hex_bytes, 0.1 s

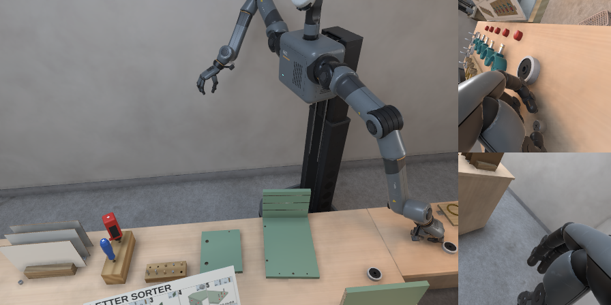R -161 786 1514, -12 99 -5, -93 -13 -35, 37, tips 17 20 124, 26 73 125, 6 73 125, -15 73 121. L 708 1075 742, -1 93 36, -97 -10 23, 14, tips 17 -25 108, 26 -67 109, 6 -44 74, -13 -41 67. Base. Camera 1084, -4 63 78, 100 6 0

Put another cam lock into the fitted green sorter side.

8008008008008008009DA800800800800800800800800800800800800800800800800800800EEE800800800800800800800800800800800800800800800
